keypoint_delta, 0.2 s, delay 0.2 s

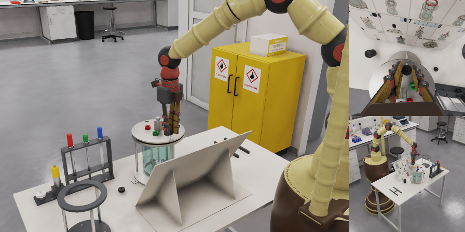R -12 560 1120, 1 100 -1, -69 0 -73, 24. Base. Camera 810, 0 41 91, 100 -1 0

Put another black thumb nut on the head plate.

R504503497484500483517500518 B500500500
